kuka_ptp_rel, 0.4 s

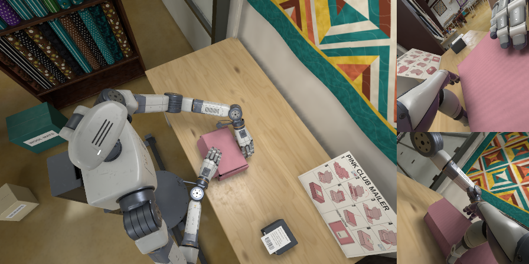R joints 3 43 -57 117 -62 -15 90, 401 -20 886, 49 49 -72, 52 50 69, 96, tips 17 -20 118, 21 106 124, 4 107 125, -12 107 122, -28 104 102. L joints 45 12 -49 60 81 -64 -66, 583 -22 855, 1 -18 -98, -3 98 -18, 96, tips 15 13 123, 19 -104 125, 4 -106 125, -12 -107 121, -28 -104 102. Torso joints 780. Base. Camera 234 -323 2021, 13 38 -92, 92 -38 -2

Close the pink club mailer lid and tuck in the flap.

R: PTP_REL {A1 4.65, A2 1.76, A3 -1.96, A4 1.80, A5 5.64, A6 -1.40, A7 -2.10}
R: SET_thumb({thumb_x -1.4, thumb_y -0.2, thumb_z -0.1})
L: PTP_REL {A1 0.02, A2 -0.04, A3 0.00, A4 -0.10, A5 0.02, A6 0.00, A7 -0.06}
L: GRIP(95.7)
L: SET_index({index_x 1.0, index_y -1.4, index_z -0.1})
